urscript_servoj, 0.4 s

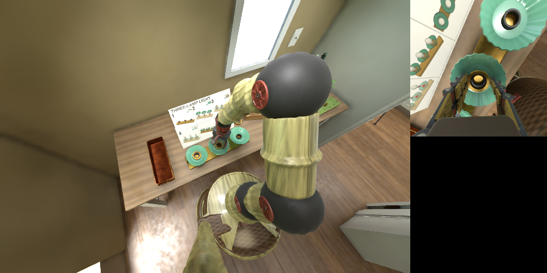R joints -1 -5 41 120 -1 23 49, 389 8 98, 1 -1 -100, -73 -69 0, 55. Torso joints 248. Base. Camera 39 178 901, 46 -10 -88, -21 -98 0
servoj([-0.0234, -0.0788, 0.7126, 2.0920, -0.0162, 0.4054, 0.8506])
rq_move(149)
set_torso([0.248])
set_base([0.000, 0.000, 0.0000])

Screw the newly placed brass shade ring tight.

servoj([-0.0229, -0.0793, 0.7149, 2.0912, -0.0092, 0.4010, 1.7531])
rq_move(163)
